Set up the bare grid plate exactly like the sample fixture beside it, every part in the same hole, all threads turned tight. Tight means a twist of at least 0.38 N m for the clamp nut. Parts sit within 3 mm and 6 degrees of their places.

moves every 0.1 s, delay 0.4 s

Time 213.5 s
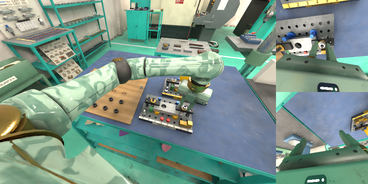C545 R625565283526588540416500554110e626515189 L555593320500600501591500459026e484545329

L499499500500443499500
L500499500500444499500
L500500499499443500500
L499499499499443500500
L499499500500443500500
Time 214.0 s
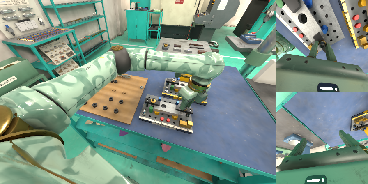C545 R625565283526588540416500554110e626515189 L555593320500600501579500562026e484536330

L500499499500444500500
L500499499500444500500
L499499500500443500500
L499499500500443500500
L500499499500443500500
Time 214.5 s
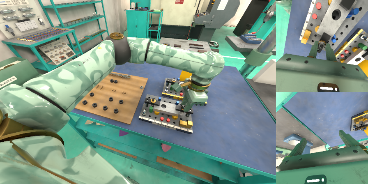C545 R625565283526588540416500554110e626515189 L555593320499600500471500596026e485526328

L500499499500443499500
L500499500500444499500
L499500500500457500500
L500499500500479500500
L500499500
